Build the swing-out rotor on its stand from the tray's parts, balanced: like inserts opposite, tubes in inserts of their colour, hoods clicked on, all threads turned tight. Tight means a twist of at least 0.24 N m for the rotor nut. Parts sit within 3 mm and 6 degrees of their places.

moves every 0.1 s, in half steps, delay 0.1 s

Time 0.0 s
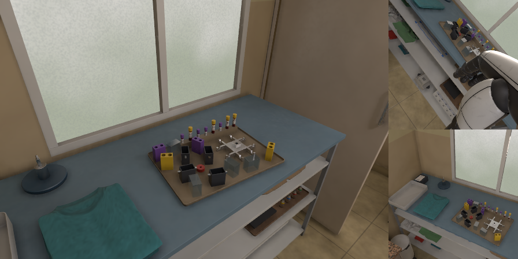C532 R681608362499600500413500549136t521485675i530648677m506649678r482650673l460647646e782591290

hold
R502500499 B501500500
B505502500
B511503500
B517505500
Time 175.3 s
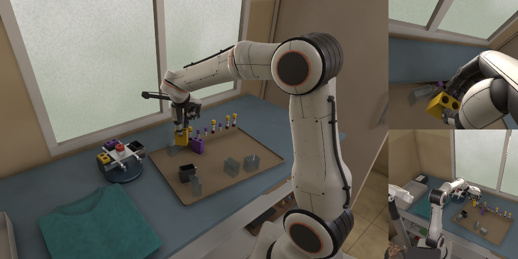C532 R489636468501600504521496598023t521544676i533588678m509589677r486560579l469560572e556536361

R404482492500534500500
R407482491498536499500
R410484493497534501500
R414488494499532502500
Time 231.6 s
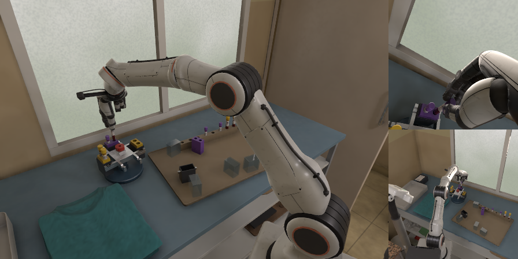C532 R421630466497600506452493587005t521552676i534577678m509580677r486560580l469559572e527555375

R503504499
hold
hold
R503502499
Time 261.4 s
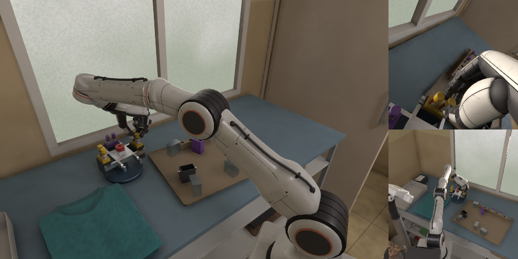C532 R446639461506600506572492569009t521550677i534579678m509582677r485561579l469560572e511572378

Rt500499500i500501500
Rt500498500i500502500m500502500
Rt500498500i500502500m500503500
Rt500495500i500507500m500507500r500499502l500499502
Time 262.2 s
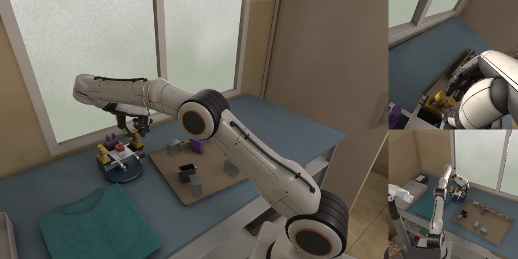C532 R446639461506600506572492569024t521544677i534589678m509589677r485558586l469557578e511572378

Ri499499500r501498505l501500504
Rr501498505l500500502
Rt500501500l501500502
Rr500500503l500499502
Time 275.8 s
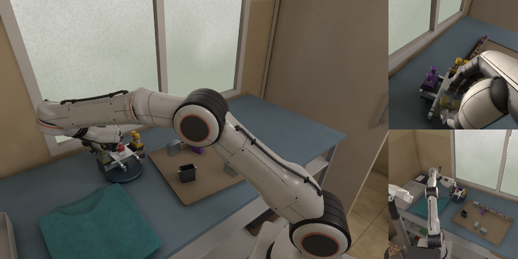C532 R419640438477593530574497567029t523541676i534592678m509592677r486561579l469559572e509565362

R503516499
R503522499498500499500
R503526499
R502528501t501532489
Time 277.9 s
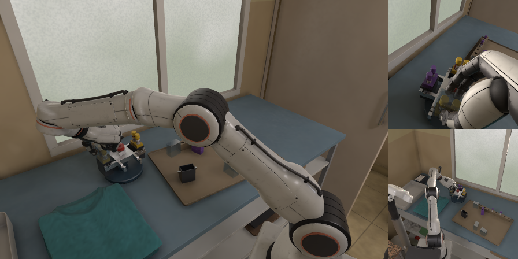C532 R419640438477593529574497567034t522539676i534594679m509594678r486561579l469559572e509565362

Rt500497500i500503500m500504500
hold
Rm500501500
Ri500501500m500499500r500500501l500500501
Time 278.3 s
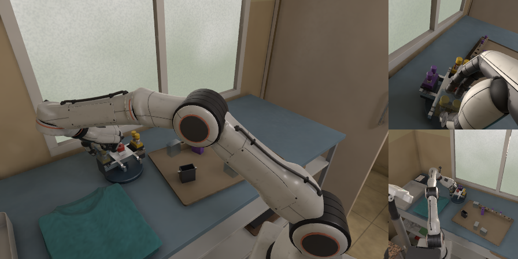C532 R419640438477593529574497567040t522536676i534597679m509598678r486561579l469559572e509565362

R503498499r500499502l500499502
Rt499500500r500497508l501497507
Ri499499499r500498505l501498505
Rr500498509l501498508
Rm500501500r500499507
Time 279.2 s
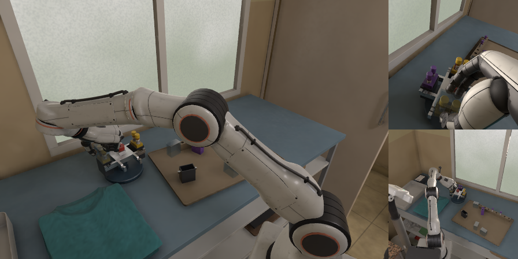C532 R419638438477593529574497568040t521536676i533597678m509597678r486558593l470555584e510564362

R539422501496486495500t500498500i500502500m500502500
R563434504494476494500
R579466505493468493500
R588496503492466490500
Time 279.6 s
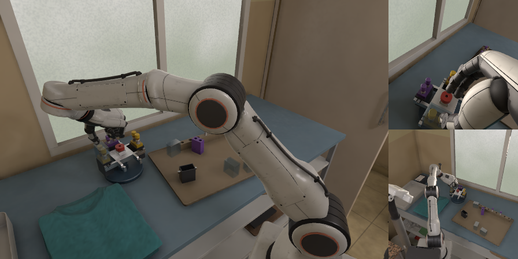C532 R428625438476594523563497577043t521534676i533598678m509599678r486557594l470556585e525550359

R591510502493466489500
R589522501495464490500
R589528501495464490500
R588528503496466488500
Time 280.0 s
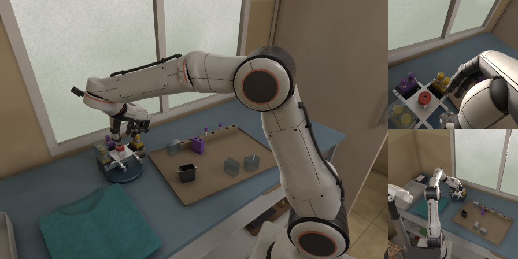C532 R447629438478597512539497592043t521534676i533599678m509599678r486557594l470556585e545538355

R586528502497466489500
R587528500497466489500
R587530500499466487500
R586530502500466488500
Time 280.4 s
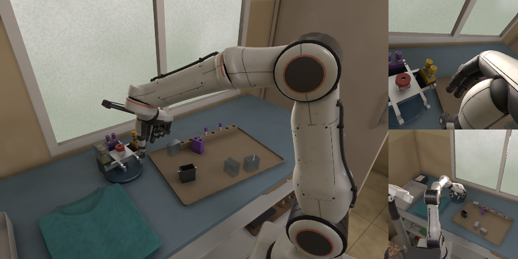C532 R463635438483598506517497599043t521534676i533599678m509599678r486557594l470556585e556535352

R587530500500466488500
R584528498500466488500
R583532500502466489500
R582536501502468489500
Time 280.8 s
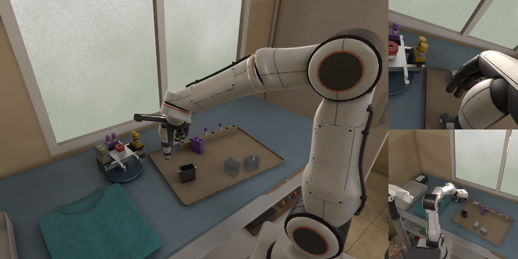C532 R482642438491600503489496599043t521534676i533599678m509599678r486557594l470556585e568532347

R575538500502470489500
R555534499503478492500
R533528500503488495500
R514514500
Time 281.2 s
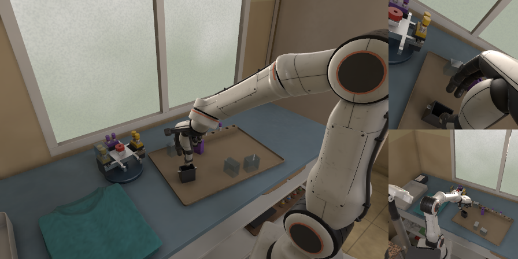C532 R498650438498600503466496594043t521534676i533599678m509599678r486557594l470556585e574532343

hold
R500498500500500500500
hold
hold
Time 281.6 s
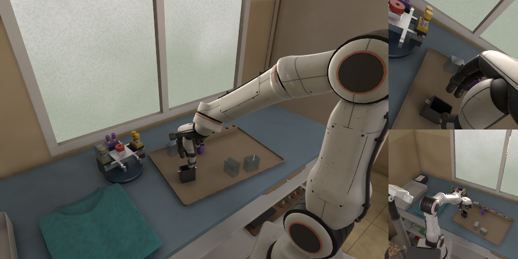C532 R499652439498600504465496594043t521534676i533599678m509599678r486557594l470556585e574532343

hold
hold
R500500500
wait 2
R501500498
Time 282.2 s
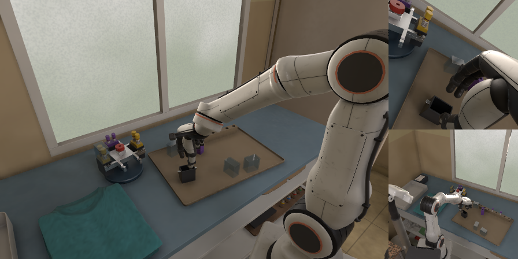C532 R499652439498600504465496594043t521534676i533599678m509599678r486557594l470556585e573532343

hold
hold
R500508500
R500518500
R500534500
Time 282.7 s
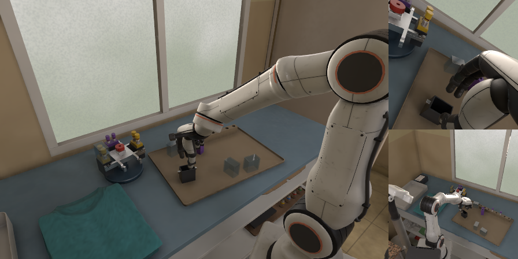C532 R499653439498600504465496594043t521534676i533599678m509599678r486557594l470556585e572532344

R500542500
R501538498
R501524498500498500500
hold
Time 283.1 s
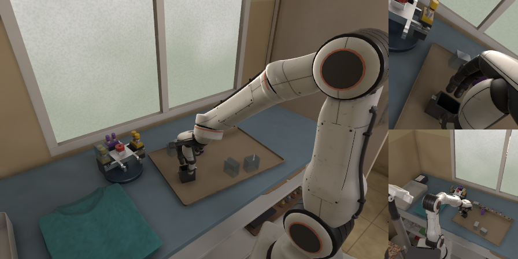C532 R499661439499600503465496594043t521534676i533599678m509599678r486557594l470556585e569532348

hold
hold
Rt500503500i500499500m500498500
R500500500t500505500i500497500m500496500
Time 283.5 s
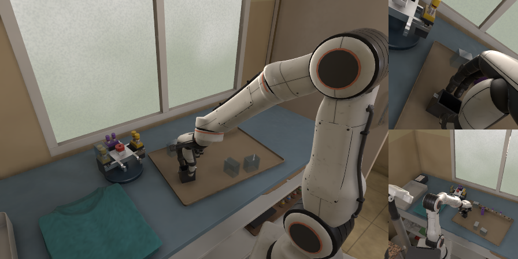C532 R499662438499600503465496593043t521534676i533599678m509599678r486557594l470556585e569532348

Rm500496500
Rt500504500i500497500m500496500
Rt500503500i500497500m500496500
Rt500503500i500496500m500495500
Rt500499500i500501500m499500500
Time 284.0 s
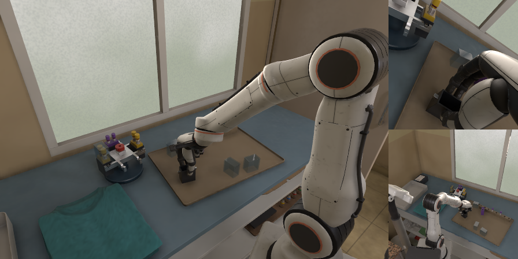C532 R499662439499600504465496593034t521539677i533595678m509594678r486557594l470556585e568532349

Rt501509498i500498499m500497498r500501498l500500498
Rt502518495i499494498m500493497r500500496l500500496
Rt502525493i499489497m500489496r500500496l501500496
Rt502523493m499489496r500500496l501501496
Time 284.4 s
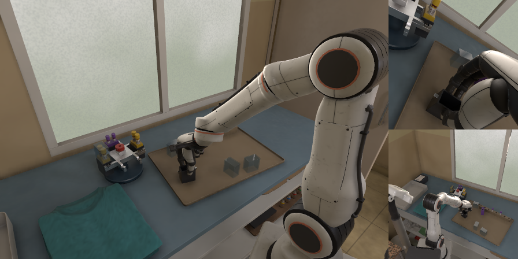C532 R499662439499600504465496593031t522542676i533594677m509594677r486557591l470556581e568532349

Ri499488497m499488496r500500496l501501496
Rr500500496
Rr500501496l500501497
Rr500501496l500501497
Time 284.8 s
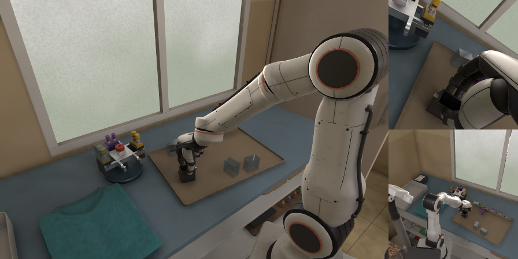C532 R499662439499600504465496593030t522542676i534594677m509593677r486557586l470557577e568532349

R500496500
R496484500r499501496l500501497
R486468500500498500500
R460452501500492500500
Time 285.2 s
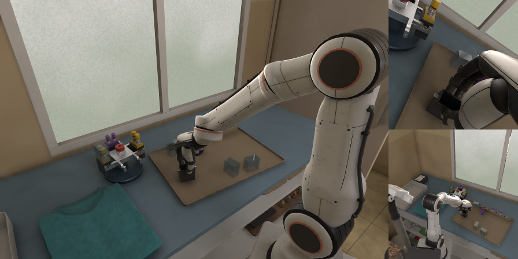C532 R497659439499600504464496593030t522542676i534594677m509593677r486558582l469558574e569532347

R432440500500484500500t501522493r500502498l500501498
R413436500500480500500
R406440500500480500500
R404444499499480502500r499502499
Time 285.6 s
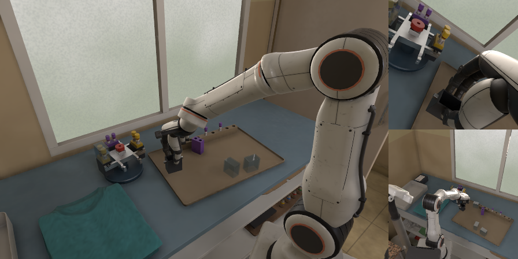C532 R480646439499600504452496588030t521542676i534594677m509593677r486560580l469559572e567532349

R402448498499478502500
R401448500499478502500
R401454500499478502500
R398464500501478503500
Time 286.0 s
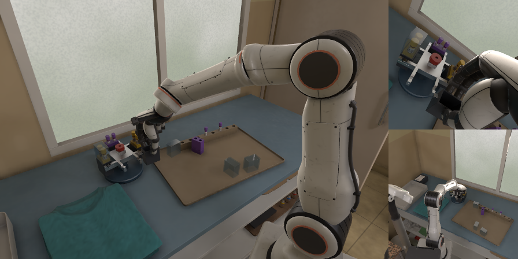C532 R458636438499600503439497579030t521542676i534594677m509593677r485561579l469559572e559534354

R408480499501480503500
R439502500501488503500
R472518499500494504500
R494516499
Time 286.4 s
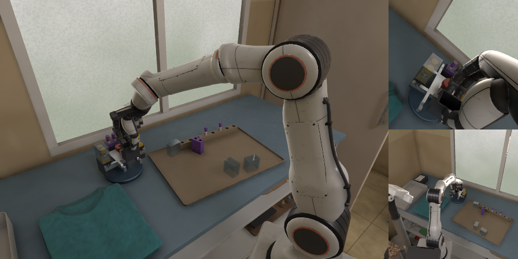C532 R444635438499600503431498572030t521542676i534594677m509593677r485561579l469559572e551537358

R502506501
hold
hold
hold
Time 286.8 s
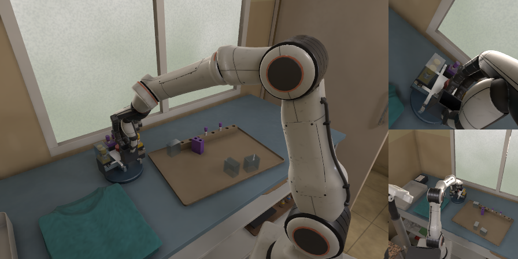C532 R443637438497600502431497572030t521542676i534594677m509593677r485561579l469559572e550537359

hold
R504496500
hold
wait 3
R503500499500496500500
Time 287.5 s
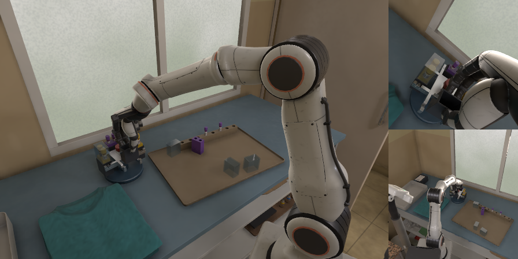C532 R444637438497600502431496572030t521542676i534594677m509593677r485561579l469559572e551537359

R503504499498494499500
R503508499
R503508499
R504510498
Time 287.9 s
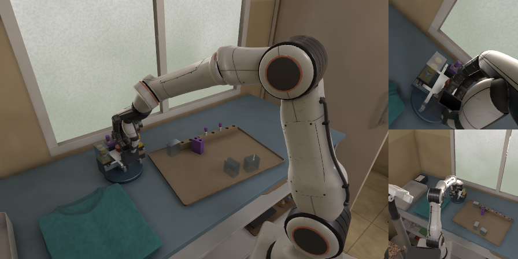C532 R444638438498600502429497570030t521542676i534594677m509593677r485561579l469559572e550538360

R503510499
R501510498
hold
hold
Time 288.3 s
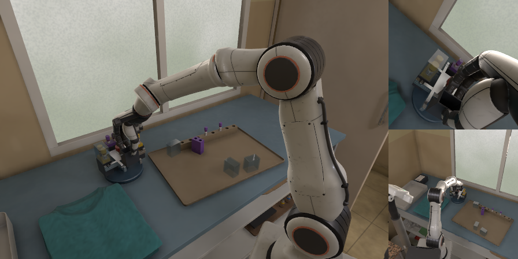C532 R444641438498600501429497570030t521542676i534594677m509593677r485561579l469559572e549538360

R503498499
hold
hold
hold
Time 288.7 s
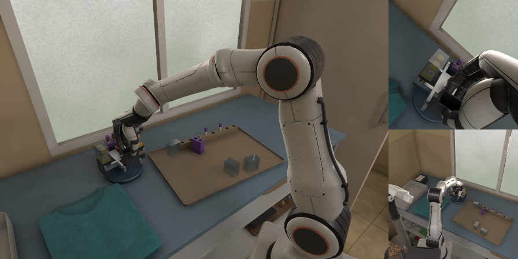C532 R444641438498600501429497570030t521542676i534594677m509593677r485561579l469559572e549538360

R503502499
R503508499
R503520499
R503528499
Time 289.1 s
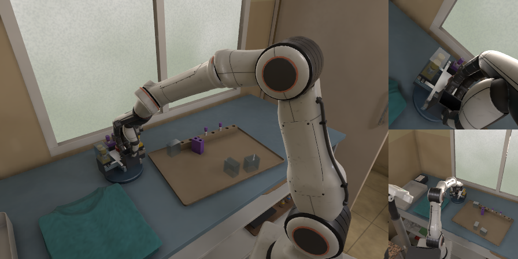C532 R444643438498600502429497570030t521542676i534594677m509593677r485561579l469559572e549538360

R503532499
R503530499
R503524499
R501516498t501517496i499492498m500492497
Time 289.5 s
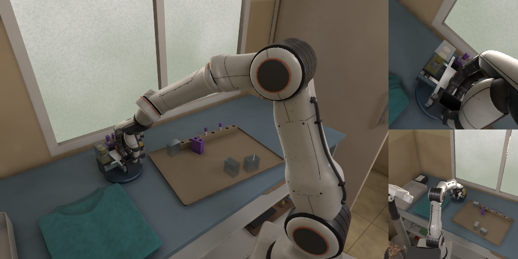C532 R444649438498600502429497570030t522541676i534593677m509592677r485561579l469559572e547539362

Rt500506498i500498499m500498499
R501508498t500501500i500501500m500502500
Rt500500499i500503500m500503500
R500506500t500500499i500503500m500504500
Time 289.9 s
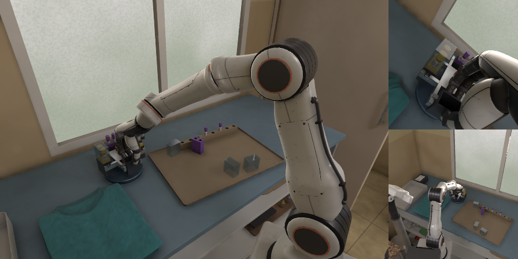C532 R444650438496600503429495570033t522538676i534594677m509592677r485561579l469559572e547539362

hold
Ri500500501m500505501
Ri500499500
R500502500t499503500m500507502
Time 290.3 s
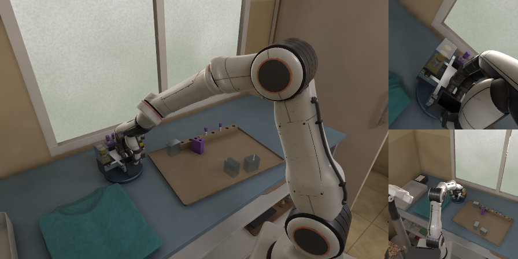C532 R444650438496600503429495570035t522537676i534596678m508592676r485561579l469559572e547539362

R500498500r501500500l499500500
R499496502m501508502
Rt500503500
R499496502m501508502
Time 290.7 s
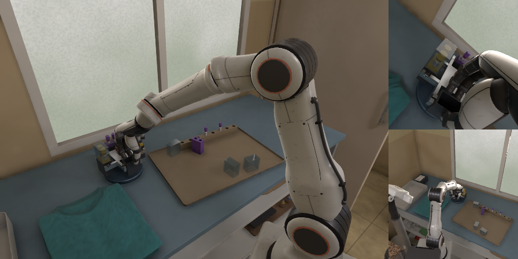C532 R444650438497600502429496571034t521539676i534595677m509593677r486561579l467559572e547539362

Rm500509502r499500500l501500500
hold
R496494502i500499500
R496482502m500509501
R498462503
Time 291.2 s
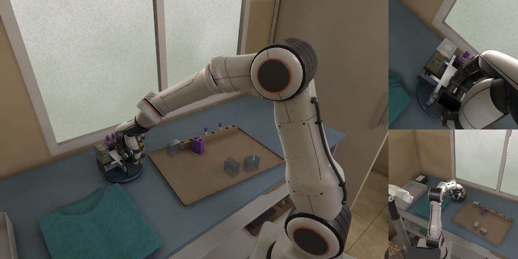C532 R444649437498600502429497571034t521540676i534595677m508595678r486561579l468559572e547539362

R503432507
R514418511t500497500i500502500m501507501
R543428529498496499500t500489501i500509501m500504500r500500504l500500504
R570454546498494499500t500487501i500511501r500498505l501499505
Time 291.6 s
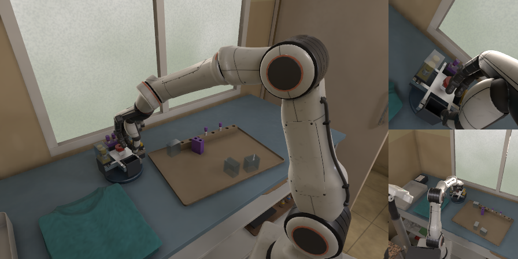C532 R446636440497600502429497570039t521540676i534595677m509604679r486561579l468559572e551537360

R585480560500494500500t500489500r500497510l502497509
R587500561500496500500i500504500r500498506l501498505
R588514562498496499500r500501505
R588518562500494500500t500499500i500501500r500500503l500500502
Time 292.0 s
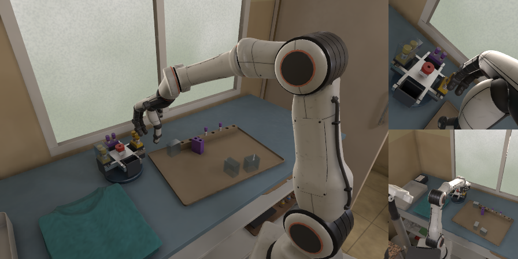C532 R464633452497600501426497567057t521527676i534606678m509606678r486558589l469557580e558536360

R588520562500494500500r500500503
R588522560501496498500l501500502
R585522560501496498500r500499502l501500502
R586524559501494498500
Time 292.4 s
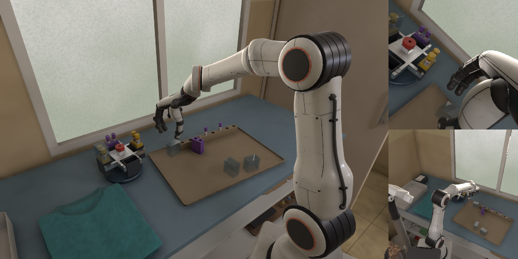C532 R484639467497600501423497564058t521526676i534606678m509606678r486558592l469557582e562536366

R587522561501494498500r500499502
R583524559500496500500l501499501
R580528557500496500500
R573532550501496498500l501499501
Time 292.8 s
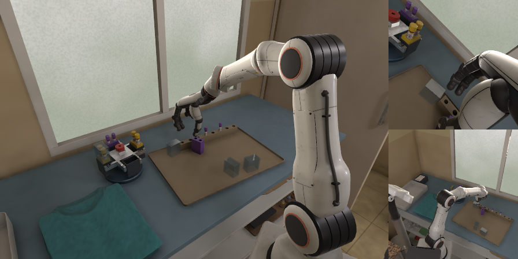C532 R500643479497600501421497561058t521526676i534606678m509606678r486557594l470556584e563538372

R552528535
R529522518
R511512505
R503502499
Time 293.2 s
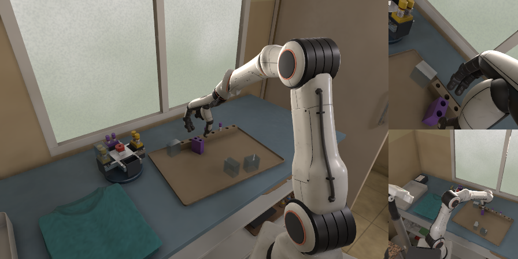C532 R510649486497600501420497559058t521526676i534606678m509606678r486557594l470555584e565541380

R501498498500498500500
hold
hold
hold
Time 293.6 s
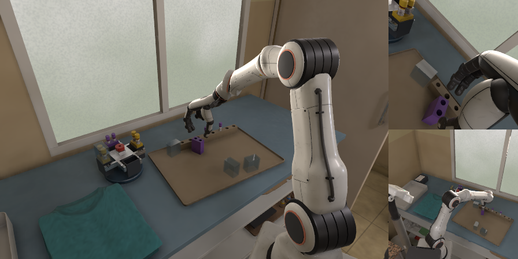C532 R510649487497600501419497559058t521526676i534606678m509606678r486557594l470555584e565542380

hold
R499498497
R498498496
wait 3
R501506498
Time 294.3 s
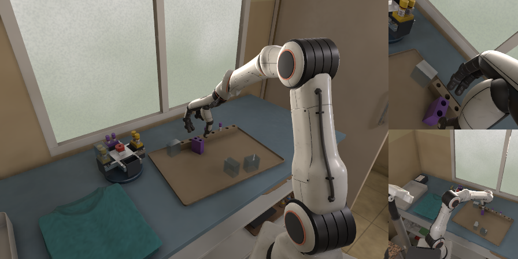C532 R510649486497600501419497559058t521526676i534606678m509606678r486557594l470555584e565542380

R501518498
R501534498
R501544498
R501538498
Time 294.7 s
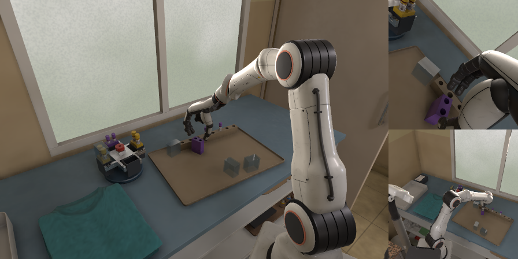C532 R510655486497600501419497559058t521526676i534606678m509606678r486557594l470555584e565543382

R499526497
R499510497
hold
hold
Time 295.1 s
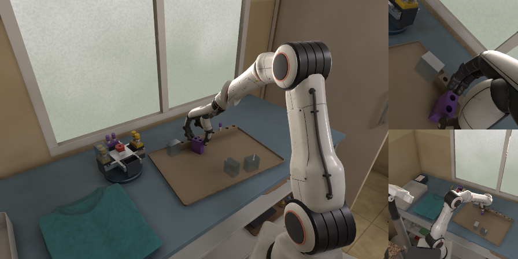C532 R509660486497600501419497559058t521526676i534606678m509606678r486557594l470555584e564544385

Rt500503500i500497500m500496499
Rt500505500i500495500m500494499
Ri500495500
Rt500504500i500495500m500495500
Rt500504500i500495500m500500501
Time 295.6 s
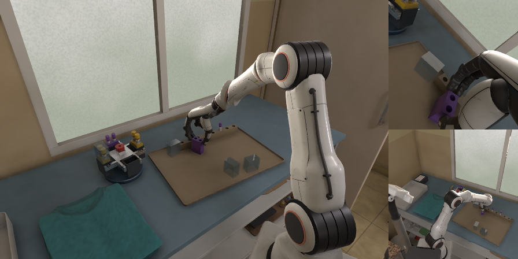C532 R509660486497600501419497559050t521530676i534602678m509601678r486557594l470555584e564544384

Rt500499500i500495500m500501500
Rt500507499i499497499m500497499r500500498l500500499
Rt501516497i499493498m500492497r500500496l500500496
Rt502524495i499491498m500489497r500500496l501500496
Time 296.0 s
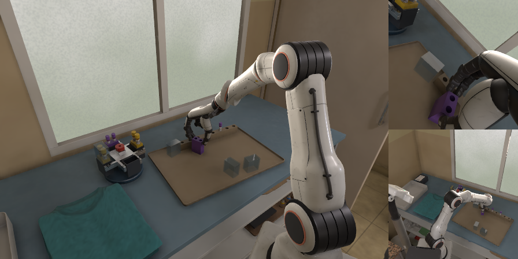C532 R509660486497600501419497559048t521530677i534599678m509601678r486557594l470555584e564544384

Rt502522495i499490498r500500496l501501496
Rt502522495i499488498m500489497r500500496l501501496
Rr500500496
Rr500501496l501501497
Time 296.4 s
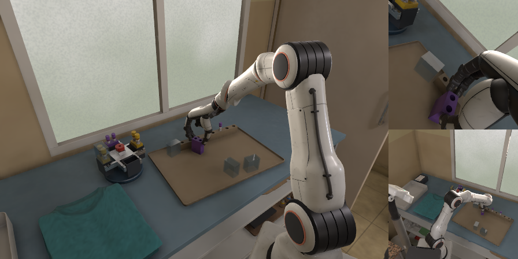C532 R509660486497600501419497559045t521533676i534599678m509599677r486557588l470556578e564544384

R501496498r500501496l500501497
R499482497500498500500
R496464495502496501500r500501496l500501497
R480442483502488501500
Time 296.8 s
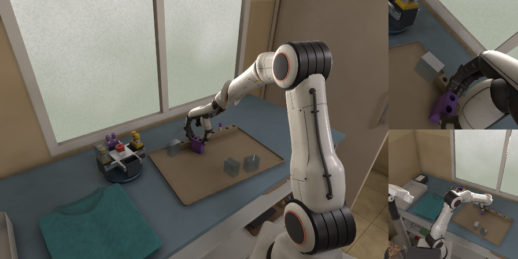C532 R509658486497600501419497558045t521533676i534599678m509599678r486558583l470558575e564543383

R462430469500478500500
R449432461498468499500t502522495r499502498l500501499
R440446456498464499500
R440462453498462499500
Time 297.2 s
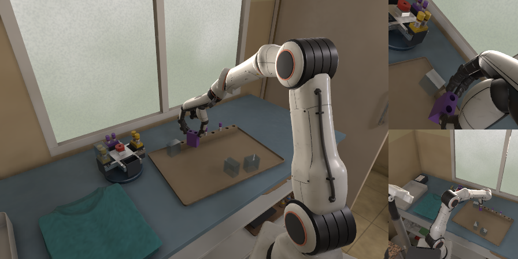C532 R501644480497600502409497542045t521533676i534599678m509599678r486559580l469559573e563541379

R438470452497462501500
R437474454497462501500
R437476454497462501500
R438478452499464502500
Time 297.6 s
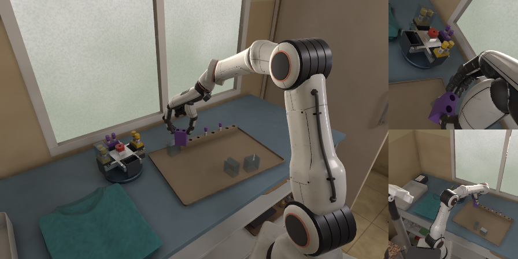C532 R487638470498600501401498515045t521533676i534599678m509599678r486560580l469559573e559542379

R438478452499464502500
R438478452497462501500
R439478455497462501500
R437476454497462501500
